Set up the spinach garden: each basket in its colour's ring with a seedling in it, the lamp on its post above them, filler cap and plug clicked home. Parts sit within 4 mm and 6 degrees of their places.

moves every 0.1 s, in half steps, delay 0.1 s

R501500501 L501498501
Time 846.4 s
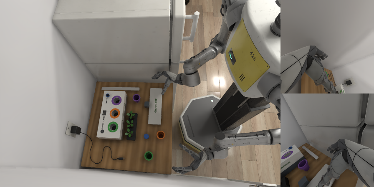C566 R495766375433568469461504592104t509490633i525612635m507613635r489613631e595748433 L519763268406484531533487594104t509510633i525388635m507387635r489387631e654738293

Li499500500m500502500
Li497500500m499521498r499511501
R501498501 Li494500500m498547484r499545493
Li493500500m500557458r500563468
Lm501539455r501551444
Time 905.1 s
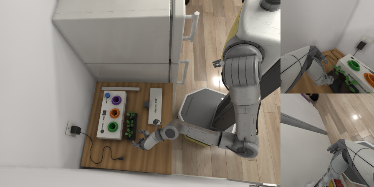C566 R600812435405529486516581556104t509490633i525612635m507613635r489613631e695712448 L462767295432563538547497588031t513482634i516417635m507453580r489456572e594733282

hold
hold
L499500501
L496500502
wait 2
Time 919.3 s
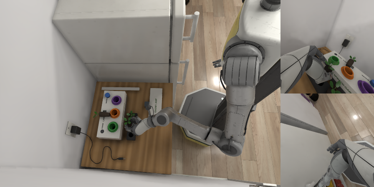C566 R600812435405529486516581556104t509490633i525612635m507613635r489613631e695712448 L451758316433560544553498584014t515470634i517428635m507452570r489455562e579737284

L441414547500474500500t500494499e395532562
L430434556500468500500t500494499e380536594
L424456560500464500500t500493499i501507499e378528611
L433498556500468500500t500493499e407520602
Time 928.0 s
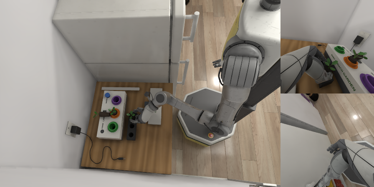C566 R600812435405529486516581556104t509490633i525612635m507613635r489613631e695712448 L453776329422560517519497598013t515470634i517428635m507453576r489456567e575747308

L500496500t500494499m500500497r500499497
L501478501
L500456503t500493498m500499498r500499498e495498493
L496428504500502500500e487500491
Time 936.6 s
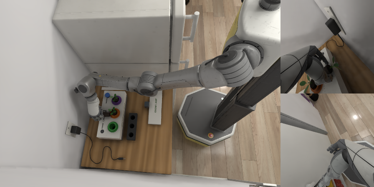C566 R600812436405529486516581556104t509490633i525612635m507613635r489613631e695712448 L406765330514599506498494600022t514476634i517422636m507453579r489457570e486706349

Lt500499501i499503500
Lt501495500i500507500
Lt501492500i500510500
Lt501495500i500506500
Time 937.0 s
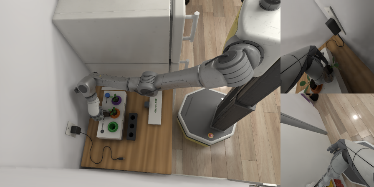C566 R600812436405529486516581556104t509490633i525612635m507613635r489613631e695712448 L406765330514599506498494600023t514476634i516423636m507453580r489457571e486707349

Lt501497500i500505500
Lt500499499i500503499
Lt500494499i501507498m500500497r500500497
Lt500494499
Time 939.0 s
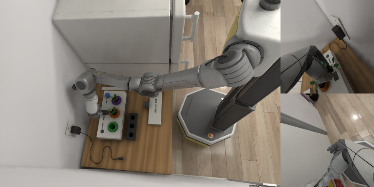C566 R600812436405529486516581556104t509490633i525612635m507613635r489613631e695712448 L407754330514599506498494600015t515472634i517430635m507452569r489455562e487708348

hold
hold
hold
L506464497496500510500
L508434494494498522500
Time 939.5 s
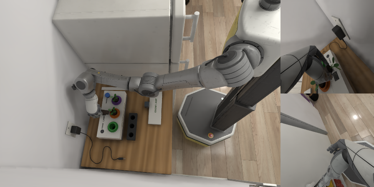C566 R600812436405529486516581556104t509490633i525612635m507613635r489613631e695712448 L407754330514599506498494600015t515472634i517430635m507452569r489455562e487708348

L518426489492496536500
L526436486491496546500e555566496
L530452482490498550500
L530468482491500551500
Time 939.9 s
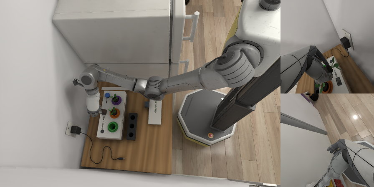C566 R600812436405529486516581556104t509490633i525612635m507613635r489613631e695712448 L409741328490600501497499600015t515472634i517430635m507452569r489455562e496718347

L529480480493504550500
L530488479495506550500
L530496476497508551500e590564455
L531502474498512552500e595560425
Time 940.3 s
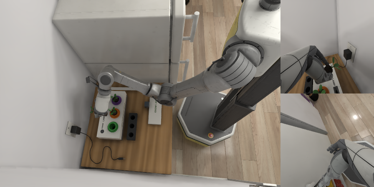C566 R600812436405529486516581556104t509490633i525612635m507613635r489613631e695712448 L413735324456590497499503600015t515472634i517430635m507452569r489455562e511733343

L531508474501516550500e599552406
L530512473505520548500e605544411
L530516473507524546500
L528518472508528545500
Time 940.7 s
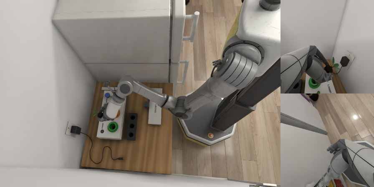C566 R600812435405529486516581556104t509490633i525612635m507613635r489613631e695712448 L418736319428569503508504600015t515472634i517430635m507452569r489455562e532744327

L527522473512532540500
L526526472515534538500
L525530469516538533500e593502442
L524534468517540529500e581494444
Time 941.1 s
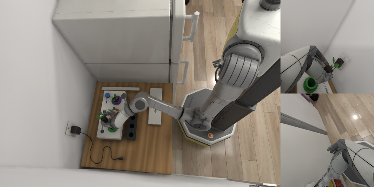C566 R600812436405529486516581556104t509490633i525612635m507613635r489613631e695712448 L422739315414545524528502596015t515472634i517430635m507452569r489455562e553748313

L520534472518538525500e561488445
L516534477516534518500
L509530484512526511500
L507522490507518507500
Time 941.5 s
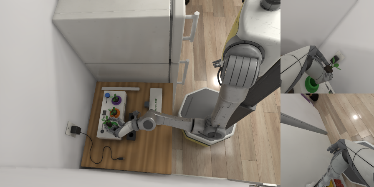C566 R600812435405529486516581556104t509490633i525612635m507613635r489613631e695712448 L426745310418525551552498585015t515472634i517430635m507452569r489455562e566746302

L503512497504510504500
L501506499
hold
hold
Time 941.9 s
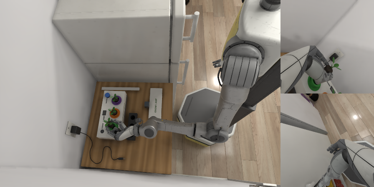C566 R600812435405529486516581556104t509490633i525612635m507613635r489613631e695712448 L427749309422520559560497580015t515472634i517430635m507452569r489455562e568745299

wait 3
L500500503
hold
hold
L499498501
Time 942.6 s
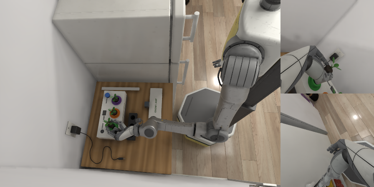C566 R600812435405529486516581556104t509490633i525612635m507613635r489613631e695712448 L427749309422521559560497580015t515472634i517430635m507452569r489455562e568745300

hold
L500500500
L499510501
L500520503
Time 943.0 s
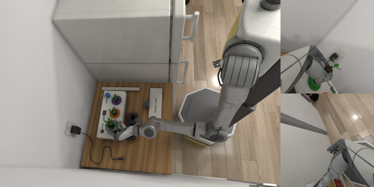C566 R600812435405529486516581556104t509490633i525612635m507613635r489613631e695712448 L427749309422521559560497580015t515472634i517430635m507452569r489455562e567745300

L499530504501500499500
L497536503500500497500
L497538503498500496500
L499536501497500494500
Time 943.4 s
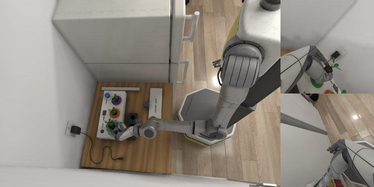C566 R600812435405529486516581556104t509490633i525612635m507613635r489613631e695712448 L426755310422521559560496580015t515472634i517430635m507452569r489455562e567746304

L501530501496500496500
L501524501496500496500
L500518500
L499512501t500495499i500505499r500499500
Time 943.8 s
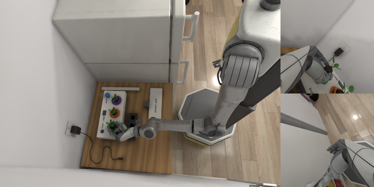C566 R600812435405529486516581556104t509490633i525612635m507613635r489613631e695712448 L426762310423525559560496580015t515472634i517430635m507452569r489455562e566747306

Lt500498500i500502500
Lt500501500i500499500r500501500
Lr500501500
L500502500t500501500i500499500
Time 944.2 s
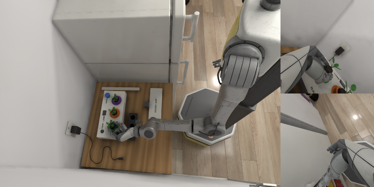C566 R600812435405529486516581556104t509490633i525612635m507613635r489613631e695712448 L426763310423526558560496580017t515473634i516429636m507452569r489455562e566747307

Lt500501500
Lt499503500i500497500
Lt499506500i500492500m500500502r500500502
Lt499505500m500501506r500501505
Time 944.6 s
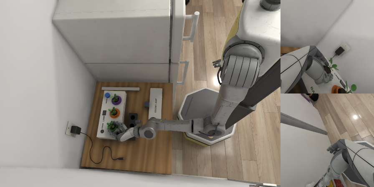C566 R600812435405529486516581556104t509490633i525612635m507613635r489613631e695712448 L426763310423526558560497580019t514474634i516427636m507452569r489456562e566747307

Lm499500506r500501505
Lm499500506r500500505
Lm500501505r500499508
Lm500500502r500499508
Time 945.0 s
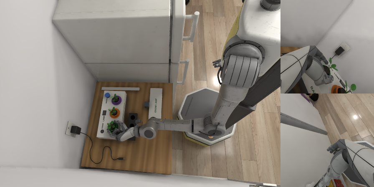C566 R600812436405529486516581556104t509490633i525612635m507613635r489613631e695712448 L426763310423526558560496580027t514479634i516420636m507452576r489457566e566747307

Lm500500502r500499507
Lr500498505
hold
Lr500499502
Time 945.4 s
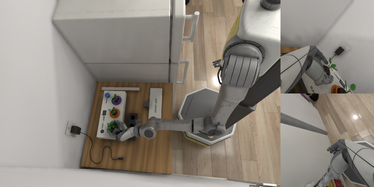C566 R600812436405529486516581556104t509490633i525612635m507613635r489613631e695712448 L426763311423526558560497580027t514479634i516419636m507453579r489457574e566747307

L501502496r500499502
L514492488r500499501
L530478479t500498500i500502500r500500498
L544462470501500499500t501495500i500506500r500501496
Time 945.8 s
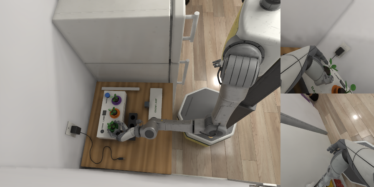C566 R600812436405529486516581556104t509490633i525612635m507613635r489613631e695712448 L428762309423526558559496580027t514479634i516419636m507453580r489456576e567747306

L551452462498498496500r500501496e547470421
L542442454492488485500t501496500i500505500e533454398
L530438452486480474500t500501500i500502500
L515450454483476465500t500496500i500506499m500500499r500500498
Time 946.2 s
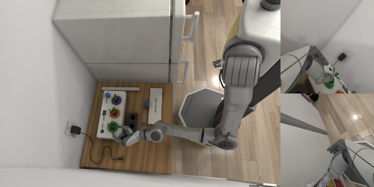C566 R600812435405529486516581556104t509490633i525612635m507613635r489613631e695712448 L437752300422534553554495584019t514474634i517425636m507453580r489457572e576741291

L505470456481476461500t500500501i500501500m500500501r500500499
L495486458478476459500t500499500i500501500m500500501
L492494458480476457500t500499500i499498500r500500501e427460450
L490502461481478456500
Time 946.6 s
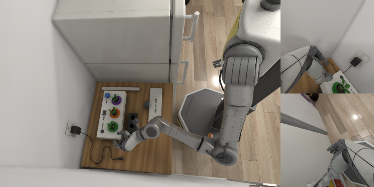C566 R600812435405529486516581556104t509490633i525612635m507613635r489613631e695712448 L438748290427560533537494593018t515474634i517427636m507453580r489457571e569731274

L488506460482480454500
L487514461484480453500
L484518461485480454500e411474497
L483524463486480453500
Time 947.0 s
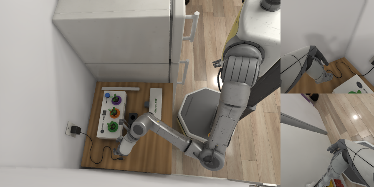C566 R600812435405529486516581556104t509490633i525612635m507613635r489613631e695712448 L437751280446583516522496598017t515472634i516426635m507453580r489457571e554725268

L483532463488482451500
L483542465491482451500
L481550467492484452500
L485560472494486456500
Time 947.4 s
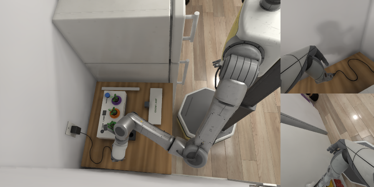C566 R600812435405529486516581556104t509490633i525612635m507613635r489613631e695712448 L435760272476597504508498600017t515472634i516426635m507453580r489457571e536720271

L488564478495488463500e434490534
L495554487497492476500
L498536493498496487500
L501520499498498496500
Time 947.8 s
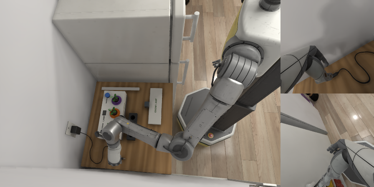C566 R600812435405529486516581556104t509490633i525612635m507613635r489613631e695712448 L433772267499600501500499600017t515472634i516426635m507453580r489457571e522719278

L501508501
hold
L501498501500500500500
hold
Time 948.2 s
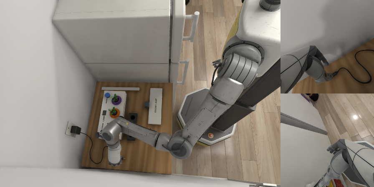C566 R600812435405529486516581556104t509490633i525612635m507613635r489613631e695712448 L433774267500600500499500600017t515472634i516426635m507453580r489457571e521719279

hold
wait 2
L504496501
hold
L504496501
